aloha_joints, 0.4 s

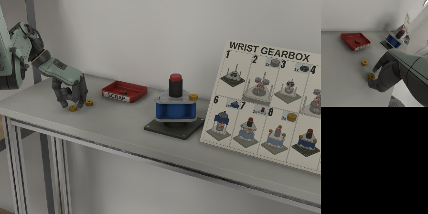R joints -48 29 63 -39 -97 104, 567 343 26, 10 3 -99, 54 -84 3, 16, tips 19 32 148, 21 81 150, 8 53 90, -13 48 80. Torso joints 692. Camera -399 -909 708, 68 61 -41, 67 -74 0
[-0.845, 0.513, 1.102, -0.681, -1.699, 1.812, 0.14, 0.019, 0.032, 0.148, 0.021, 0.081, 0.150, 0.008, 0.053, 0.090, -0.013, 0.048, 0.080, 0.692]

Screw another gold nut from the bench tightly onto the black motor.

[-0.844, 0.514, 1.073, -0.679, -1.675, 1.830, 0.05, 0.019, 0.040, 0.148, 0.021, 0.072, 0.150, 0.008, 0.052, 0.090, -0.013, 0.048, 0.080, 0.692]
